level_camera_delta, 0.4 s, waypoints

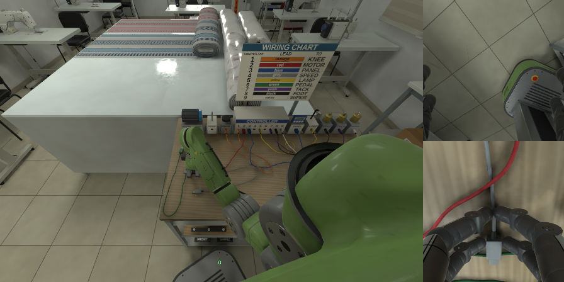R -79 702 397, -3 100 0, -6 0 -100, 0, tips 19 -7 149, 18 8 149, -18 17 147, -18 -17 147. L -565 694 -95, 0 100 0, 61 0 79, 126, tips 18 74 147, 18 -74 147, -18 -74 147, -18 74 147. Base. Head -30 50. Camera 719, 0 76 65, 100 0 0

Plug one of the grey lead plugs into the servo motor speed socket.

R500501500500500500500t500532478i500457468m500458475r500541475 L500500500500500500500 B500500500
